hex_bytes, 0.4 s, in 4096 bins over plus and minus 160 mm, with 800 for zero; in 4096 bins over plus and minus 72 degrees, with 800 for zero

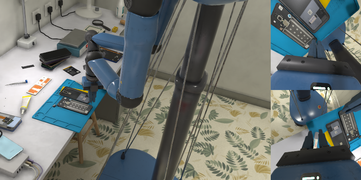R -80 927 1325, 22 88 -42, -52 -26 -81, 22. L -91 935 1169, 0 100 0, 95 0 30, 6. Base. Camera 989, 8 59 80, 99 -13 0

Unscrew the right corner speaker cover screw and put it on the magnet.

800800800800800800C4881A72E7DF8008007CBFFF800800800
